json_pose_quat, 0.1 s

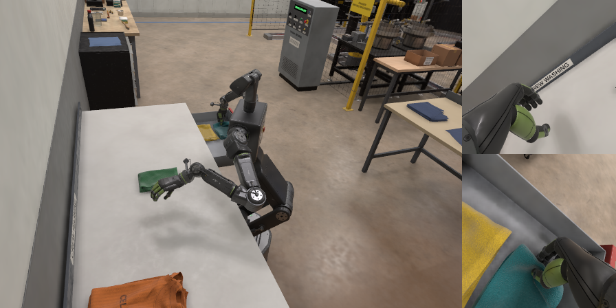R 316 -659 715, -23 36 -90, 49 -76 -43, 7, tips 16 37 124, 20 58 126, 4 59 125, -12 52 122, -28 54 109. L 324 516 961, 35 23 -91, -75 -51 -42, 43, tips 15 -18 124, 21 -76 125, 4 -76 125, -12 -76 121, -28 -79 109. Base. Camera -166 1516 2001, 14 -80 -58, -97 -22 8
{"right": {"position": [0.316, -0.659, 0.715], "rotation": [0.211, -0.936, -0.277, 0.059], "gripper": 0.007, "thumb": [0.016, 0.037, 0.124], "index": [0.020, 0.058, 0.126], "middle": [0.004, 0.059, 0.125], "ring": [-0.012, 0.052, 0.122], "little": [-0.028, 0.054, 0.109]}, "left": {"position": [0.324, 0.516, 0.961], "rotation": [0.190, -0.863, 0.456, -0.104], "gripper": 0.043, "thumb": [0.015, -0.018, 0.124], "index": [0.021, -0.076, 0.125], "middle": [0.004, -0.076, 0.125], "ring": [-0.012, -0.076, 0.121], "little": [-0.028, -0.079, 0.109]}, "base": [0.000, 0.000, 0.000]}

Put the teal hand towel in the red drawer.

{"right": {"position": [0.316, -0.660, 0.710], "rotation": [0.210, -0.936, -0.277, 0.059], "gripper": 0.000, "thumb": [0.017, 0.055, 0.117], "index": [0.020, 0.046, 0.122], "middle": [0.005, 0.052, 0.123], "ring": [-0.012, 0.051, 0.122], "little": [-0.028, 0.053, 0.109]}, "left": {"gripper": 0.044, "index": [0.021, -0.075, 0.125], "little": [-0.027, -0.078, 0.109]}}
